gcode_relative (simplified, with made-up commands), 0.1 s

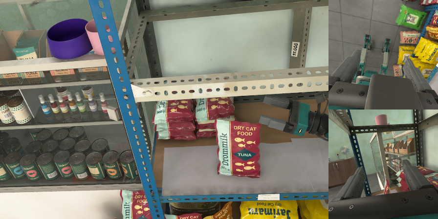R 252 -610 294, 95 -25 21, -26 -97 0, 80. L 408 -33 330, 0 0 -100, 0 -100 0, 94. Camera 392 251 1105, 14 -73 -67, -99 -7 -14

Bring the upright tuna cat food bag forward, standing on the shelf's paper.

M2
